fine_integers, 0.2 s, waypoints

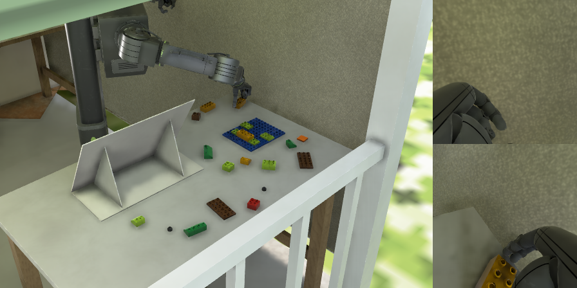R 513 58 23, -1 0 -100, 67 74 0, 79, tips 13 -6 105, 19 85 105, 6 85 105, -8 34 56, -18 33 50. L 300 559 272, 31 15 -94, -85 -39 -34, 9, tips 14 -24 91, 14 -55 92, 5 -37 62, -8 -34 56, -18 -33 50. Base. Camera -37 -1831 1077, 19 82 -55, 97 -23 0
51305,5768,2270,-11222,-29281,30,7871,1280,-637,10452,1945,8502,10506,565,8485,10543,-835,3350,5593,-1758,3318,4966,30022,55896,27238,-23867,15258,-2611,894,1432,-2401,9096,1447,-5460,9195,545,-3651,6189,-822,-3412,5556,-1773,-3311,5031,0,0,0

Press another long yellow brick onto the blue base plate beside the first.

51278,5795,2120,-11237,-29299,19,7858,1282,-635,10463,1942,8498,10508,561,8515,10532,-840,3343,5584,-1747,3327,4915,30001,55905,27231,-23856,15253,-2614,842,1436,-2406,9096,1479,-5376,9157,542,-3662,6137,-829,-3425,5494,-1751,-3321,5035,-1,-2,0
